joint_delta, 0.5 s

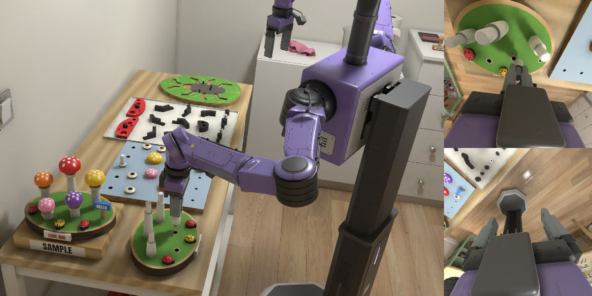R joints 148 43 58 115 99 103 -154, 396 -150 359, 0 0 -100, 0 -100 0, 94. L joints 97 125 72 128 -71 -98 64, 261 503 101, 0 -1 -100, 49 -87 1, 13. Torso joints 822. Camera -463 1342 983, 49 -70 -52, -79 -61 8

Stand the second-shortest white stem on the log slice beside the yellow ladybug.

L500513491492489508477487
